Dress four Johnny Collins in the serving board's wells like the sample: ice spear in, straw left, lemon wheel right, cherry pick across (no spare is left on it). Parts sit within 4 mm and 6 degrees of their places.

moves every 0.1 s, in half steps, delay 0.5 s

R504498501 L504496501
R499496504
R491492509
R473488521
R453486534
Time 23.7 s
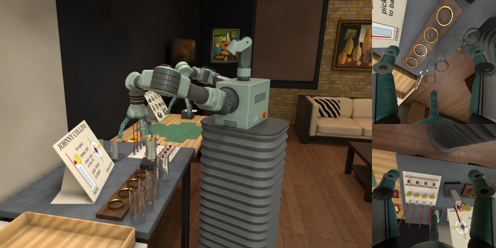C515 R498595660500600500444500417142t500418647i571541647m429541647e534549720 L450600561500600500556500583142t500582647i571459647m429459647e486531500

R436486546
R427490553
R431496550
R445502539
R464502526 L504498499
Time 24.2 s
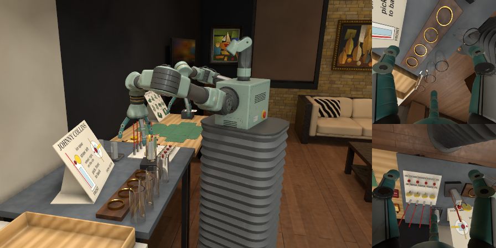C515 R496594662500600500444500417142t500418647i571541647m429541647e534548720 L450600561500600500556500583142t500582647i571459647m429459647e486531501

hold
hold
R502498502
hold
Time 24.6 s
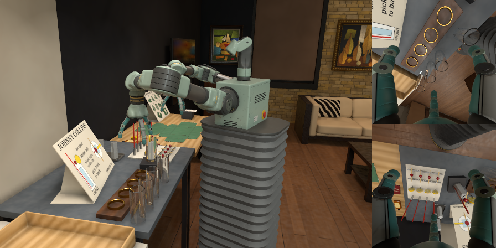C515 R486593669501600500444500417142t500418647i571541647m429541647e534545719 L450600561500600500556500583142t500582647i571459647m429459647e486531501

hold
hold
hold
R506496501
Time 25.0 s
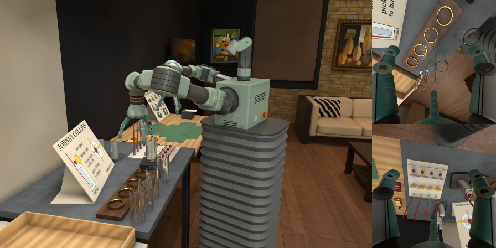C515 R482594671500600500444500417142t500418647i571541647m429541647e534545718 L450600561500600500556500583142t500582647i571459647m429459647e486531500

hold
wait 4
B500501505
B500502513
B501504523
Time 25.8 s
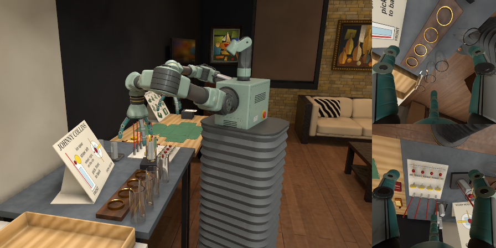C515 R482593671500600500444500417142t500418647i571541647m429541647e534545719 L450600561500600500556500583142t500582647i571459647m429459647e486531500

B501506532
B501508541
B501509549
B501510557
B501512564
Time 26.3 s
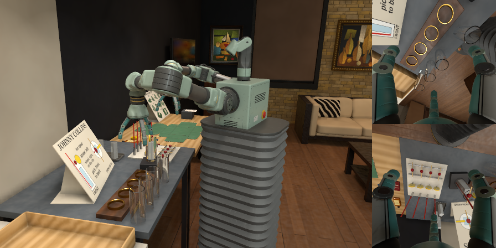C515 R480593668500600500447500415142t500418647i571541647m429541647e530545716 L451600556500600500553500585142t500582647i571459647m429459647e489531497

B501513570
B501514576
B501515581
B501516585
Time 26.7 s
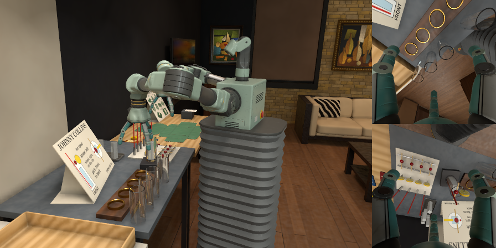C515 R470593652500600500458500409142t500418647i571541647m429541647e514545707 L457600537500600500542500591142t500582647i571459647m429459647e502532484

B501516588
B501517590
B501517590
B501517590
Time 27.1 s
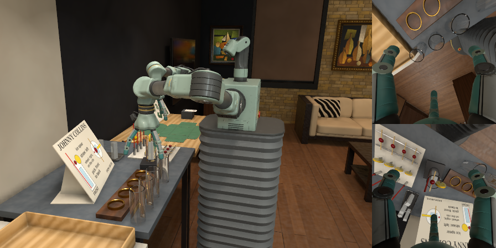C515 R460593625500600500478500403142t500418647i571541647m429541647e492545687 L470600510500600500522500597142t500582647i571459647m429459647e525532466

B500516589
B501516587
B501515583
B501515579
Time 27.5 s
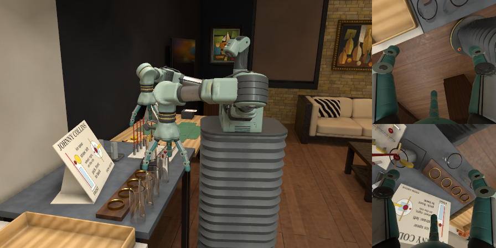C515 R456593590500600500502500400142t500418647i571541647m429541647e471545658 L493600481500600500498500600142t500582647i571459647m429459647e558532452

B501514574
B501513568
B501511562
B501510554
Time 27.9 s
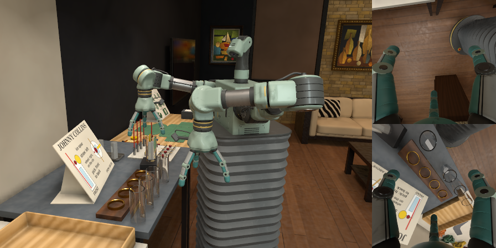C515 R460593556500600500526500403142t500418647i571541647m429541647e458545626 L523600459500600500474500597142t500582647i571459647m429459647e592532447

B501508546
B500507538
B500505529
B500503519
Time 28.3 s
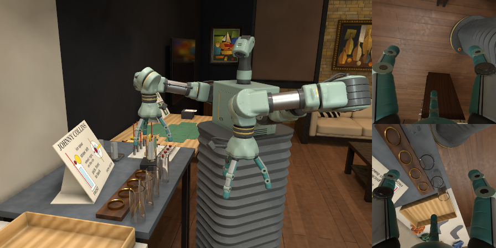C515 R469593530500600500544500410142t500418647i571541647m429541647e454545599 L549600447500600500456500590142t500582647i571459647m429459647e619531448

B501502510
hold
hold
hold
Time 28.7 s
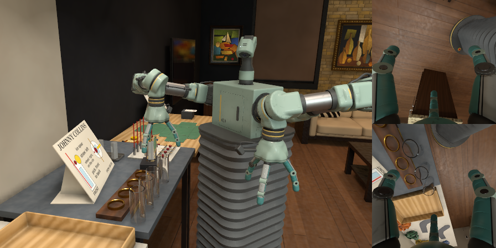C515 R477593516500600500554500416142t500418647i571541647m429541647e454545583 L565600443500600500446500584142t500582647i571459647m429459647e635531451

hold
hold
R494508497500496500500t500506500i495497500m505497500
R481520490500490500500t500512500i490494500m510494500
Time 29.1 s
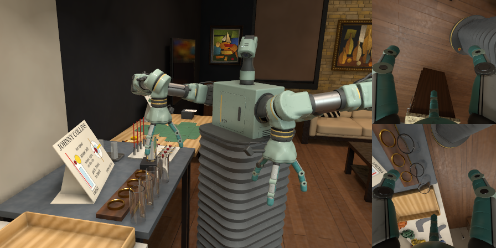C515 R478593514500600500555500417142t500418647i571541647m429541647e454545580 L568600442500600500445500583142t500582647i571459647m429459647e637531452

R461546477500478500500i490494500m510494500
R444568467500468500500t500509499i491495499m509495499
R433590459500462500500t500506500i491495500m509495500
R427606454498458500500t500506500i490495500m510495500
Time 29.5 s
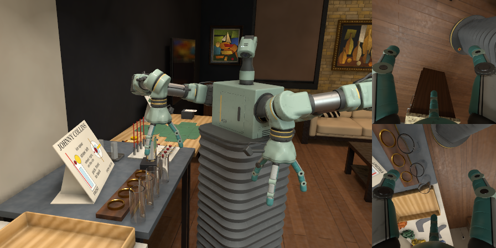C515 R478593514500600500555500417142t500419647i570540647m430540647e454545580 L568600442500600500445500583142t500582647i571459647m429459647e637531452

R427612456498460502500t500506500i490494500m510494500
R433610459498462502500t500507500i496498500m504498500
R447590469498470502500t500507500i496498500m504498500
R460568479498478502500t500508500i498499500m502499500
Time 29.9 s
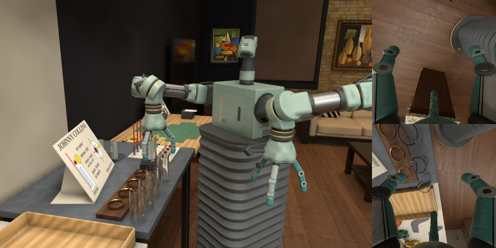C515 R471602509500600501566500425117t500433646i557533647m443533647e454550578 L568600442500600500445500583142t500582647i571459647m429459647e637531452

R477540489t500502501i491495500m509495500
Rt500499500i499499500m501499500
Rt500499500i498499500m502499500
R500498502500498500500t500503500i503501500m497501500
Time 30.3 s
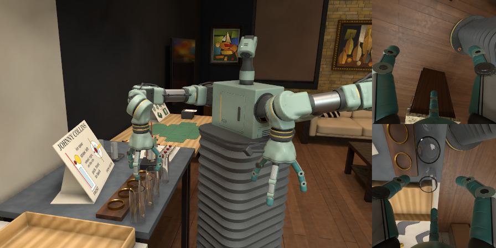C515 R460619503501600501580500439100t500441647i549529647m451529647e456559573 L568600442500600500445500583142t500582647i571459647m429459647e637531452

Rt500503500
hold
hold
R501502504t500504500i496498500m504498500
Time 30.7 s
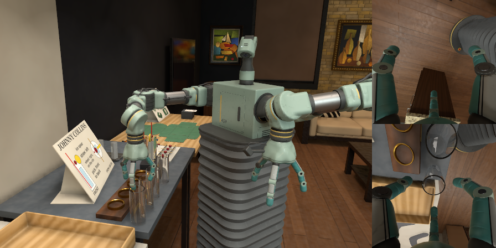C515 R457624501500600500583500444092t500443647i545526647m455526647e456562572 L568600442500600500445500583142t500582647i571459647m429459647e637531452

R501508504
R501520504t500504500
R502532502t500504500i496498500m504498500
R502544502t500504500i496498500m504498500
R502550502t500504500i496498500m504498500
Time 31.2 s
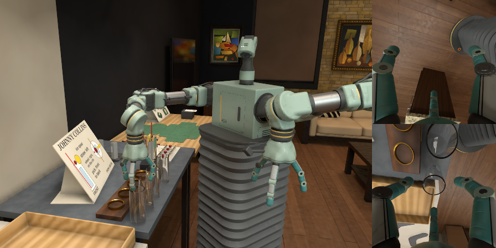C515 R457624501500600500583500444092t500446647i547527647m453527647e456562572 L568600442500600500445500583142t500582647i571459647m429459647e637531452

R502550502t500505500i496497500m504497500
R502546502t500505500i496497500m504497500
R500536502t500505500i496497500m504497500
R499526504t500506500i495498500m505498500
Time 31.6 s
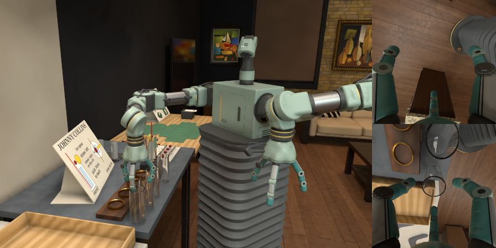C515 R457627501500600500583500444082t500451647i542524647m458524647e456564571 L568600442500600500445500583142t500582647i571459647m429459647e637531452

R501516504t500506500i495498500m505498500
Rt500506500i495498500m505498500
Rt500506500i495497500m505497500
Rt500503500i495497500m505497500
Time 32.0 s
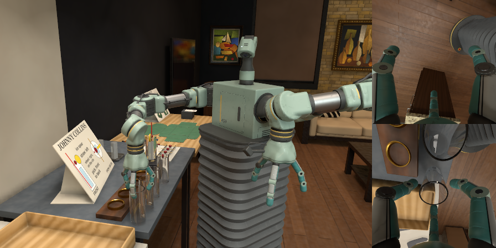C515 R457635500500600500583500444071t500456647i538521647m462521647e457569571 L568600442500600500445500583142t500582647i571459647m429459647e637531452

Rt500501500i500499500m505497500
Rt500505499i496497499m504498499
Rt500509497i490494497m509495497
Rt500514496i485491495m514492495
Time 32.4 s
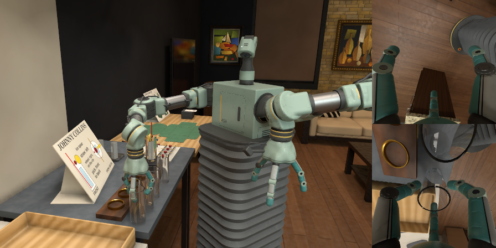C515 R457638501500600500583500444059t500463647i532519647m468519647e457571571 L568600442500600500445500583142t500582647i571459647m429459647e637531452

R501496504i484491495m514491495
R501488504
R501476504i485491495
R498450504500502502500
R495420507m514492495
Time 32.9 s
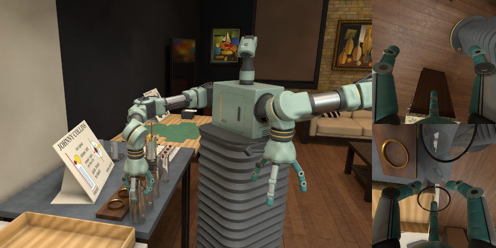C515 R457638501500600500583500444055t500464647i531518647m470518647e457571571 L568600442500600500445500583142t500582647i571459647m429459647e637531452

R486390512
R479370520500504500500
R470360526500506500500
R464364532
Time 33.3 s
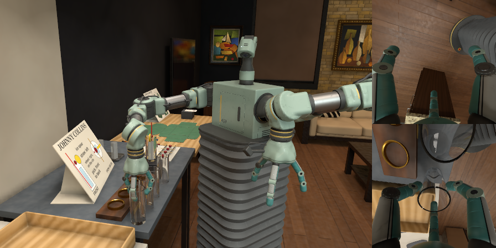C515 R457636501500600500583500444054t500465647i530518647m470517647e457569571 L568600442500600500445500583142t500582647i571459647m429459647e637531452

R453396540498508500500
R441438549498510500500
R428498557500514500500
R419544564500514500500
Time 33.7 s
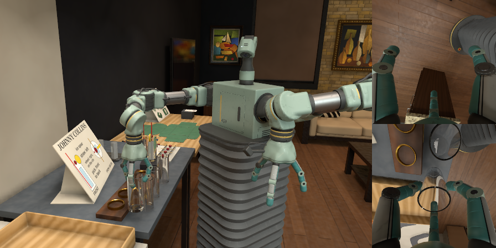C515 R455619502499600500582501443054t500465647i531518647m470517647e455558574 L568600442500600500445500583142t500582647i571459647m429459647e637531452

R417576566500514500500
R421586563500512500500
R439576551500510500500
R457558537500508500500
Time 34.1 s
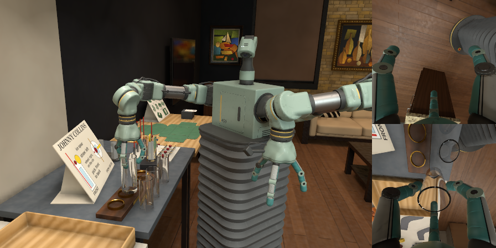C515 R447607508499600499579500439054t500465647i531518647m470517647e453550580 L568600442500600500445500583142t500582647i571459647m429459647e637531452

R477534521
hold
hold
hold
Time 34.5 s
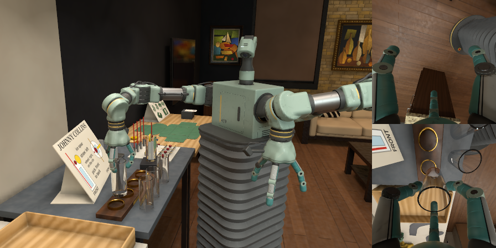C515 R435619517500600500575500434054t500465647i531518647m470517647e449558587 L568600442500600500445500583142t500582647i571459647m429459647e637532452

hold
R502500502
R502504502
R502514502
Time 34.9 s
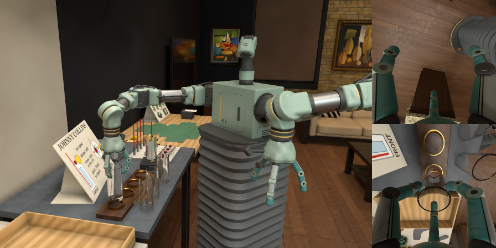C515 R432624520500600500574500432054t500465647i531518647m470517647e449561589 L568600442500600500445500583142t500582647i571459647m429459647e637532452

R502520502
R502526502502500500500
R502528502
R502526502i486490495m514491495
R502524502
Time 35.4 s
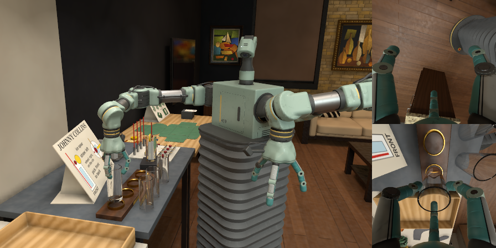C515 R432625520500600500574500432054t500465647i531518647m470517647e449561589 L568600442500600500445500583142t500582647i571459647m429459647e637532452

R502516502
R501512504
hold
hold
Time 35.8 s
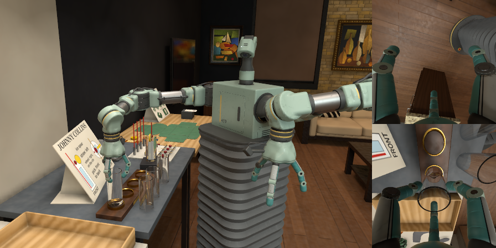C515 R432629519500600501574501432054t500465647i531518647m470517647e449564588 L568600442500600500445500583142t500582647i571459647m429459647e637532452

hold
hold
Rt500506499i493495498m507496498
Rt500501500i499500500m501500500
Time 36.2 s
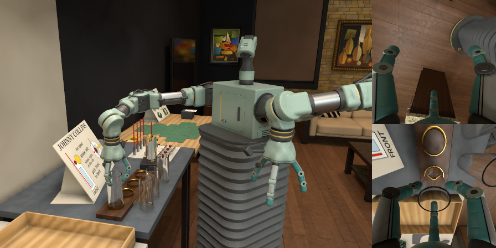C515 R432632519500600501574501432054t500465647i531518647m470517647e449566588 L568600442500600500445500583142t500582647i571459647m429459647e637532452

Rt500499500i501501500m499501500
Rt500497500i502501500m498501500
R502492502t500496500i503502500m497502500
R502482502t500492500i507504500m492504500
R504464502t500486500i513507500m486508500
R509448505t500487500i512507500m487507500
R527440509498496500500t500491499
R553440513498492500500
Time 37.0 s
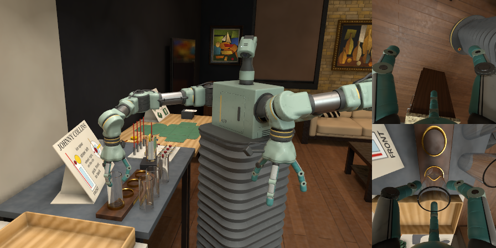C515 R432632519500600501574501432060t500461647i533519647m468519647e449566588 L568600442500600500445500583142t500582647i571459647m429459647e637532452

R587454517498486498500e493482525
R614470521500484498500e493498521
R630492525500482498500e494514517
R630508525500482500500e495520509
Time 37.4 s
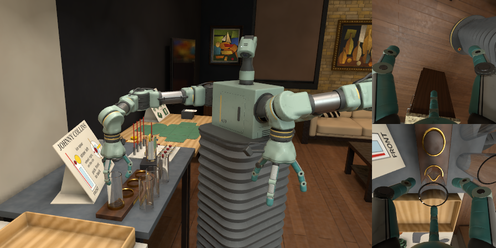C515 R433626519500600501574501432089t500447647i545526647m455526647e449562588 L568600442500600500445500583142t500582647i571459647m429459647e637532452

R608516522500484500500e498518504
R581518516
R549512510500494498500
hold
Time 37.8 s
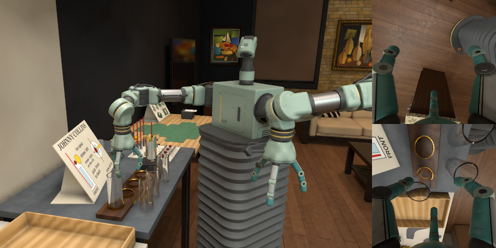C515 R447621522500600500579500438091t500446646i546527647m454527647e448560592 L568600442500600500445500583142t500582647i571459647m429459647e637531452

hold
hold
hold
R503502504t500505501i497498500m503498500
